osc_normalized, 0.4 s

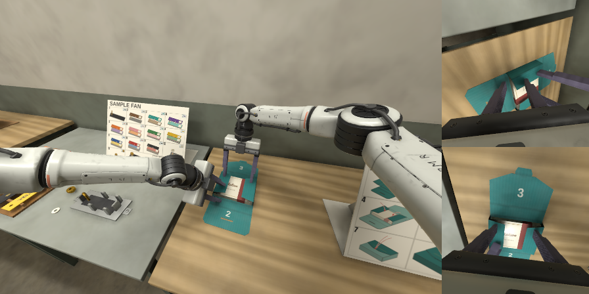R 545 -181 45, -21 12 -97, -51 -86 0, 100. L 496 -93 31, 26 -51 -82, 74 -44 51, 50. Base. Camera 153 -19 501, 78 -18 -59, -22 -97 0

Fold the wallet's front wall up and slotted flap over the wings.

[0.000, 0.000, 0.000, 0.000, 0.000, 0.000, -0.56, -0.049, 0.025, 0.115, 0.070, -0.022, -0.083, 0.22, 0.000, 0.000, 0.000]
